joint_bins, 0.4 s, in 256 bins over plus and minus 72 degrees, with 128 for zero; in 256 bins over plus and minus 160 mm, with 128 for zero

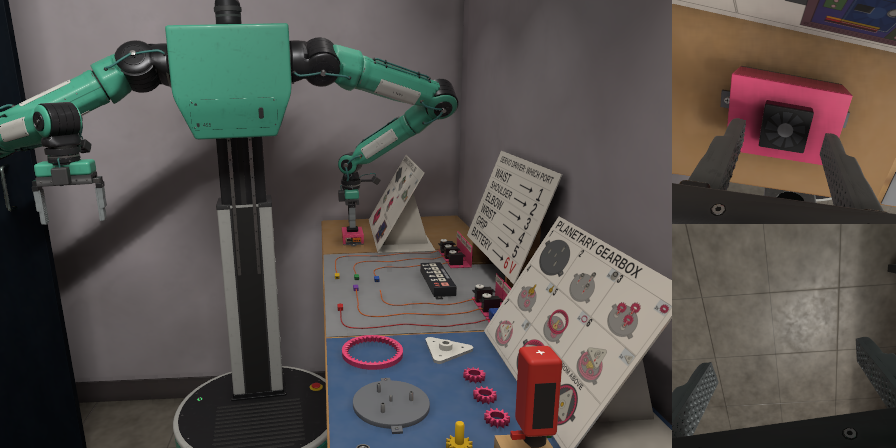R joints 30 62 -37 121 -112 99 -135, 455 -349 289, 0 0 -100, 0 100 0, 110. L joints -28 73 -97 121 -42 -58 22, -156 368 71, -1 0 -100, 99 -11 -1, 60. Torso joints 849. Base. Camera 1675 65 563, -96 13 -26, 14 99 -3

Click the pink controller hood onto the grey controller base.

128 128 128 128 128 128 128 255 120 139 124 144 119 120 129 254 128 128 128 128
